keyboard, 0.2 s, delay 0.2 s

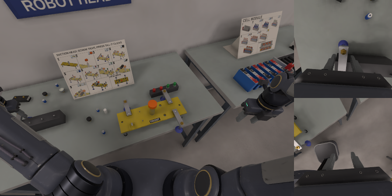R 430 526 269, 0 100 0, 99 0 -13, 50. L -698 656 347, 0 100 0, 94 0 34, 46. Base. Head 1 54. Camera 1594, 0 81 59, 100 0 0

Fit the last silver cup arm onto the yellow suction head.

L> x39
